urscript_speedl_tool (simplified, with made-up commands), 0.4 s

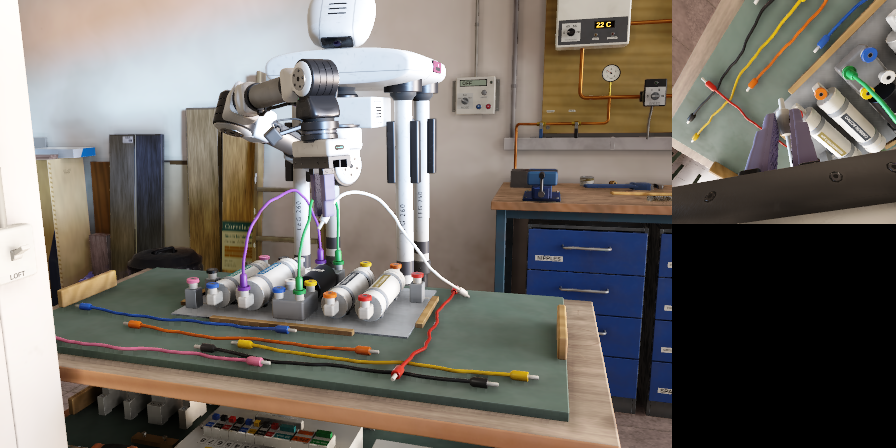R -24 173 1063, 4 100 -5, -59 6 81, 13. Base. Camera 429, 0 18 98, 100 2 0

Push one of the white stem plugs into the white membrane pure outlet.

speedl(in_tool([-0.154, 0.161, -0.084, 0.03, -0.16, 0.52]), a=5)
rq_move(255)
set_base([0.000, 0.000, 0.000])
